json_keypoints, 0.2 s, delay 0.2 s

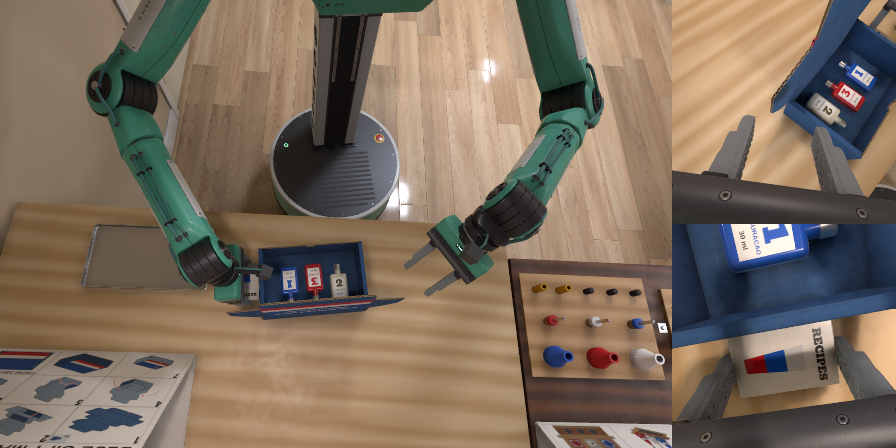R 629 -333 889, 0 21 -98, 100 -4 0, 84. L 696 14 1076, 30 -57 -77, -88 -47 1, 50. Base. Camera 821 -217 1791, -32 11 -94, 13 99 7
{"right": {"points": [628.8, -357.6, 1006.8, 577.4, -330.7, 889.6, 681.4, -335.2, 889.2]}, "left": {"points": [660.4, 82.3, 1168.2, 664.7, -2.8, 1076.6, 727.0, 30.1, 1076.1]}, "base": [0.0, 0.0, 0.000]}

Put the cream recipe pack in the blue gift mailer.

{"right": {"points": [615.7, -361.1, 1077.0, 572.6, -327.8, 959.7, 667.0, -345.8, 959.3]}, "left": {"points": [659.9, 82.1, 1168.6, 664.2, -2.9, 1077.0, 726.5, 30.0, 1076.5]}, "base": [0.0, 0.1, 0.000]}
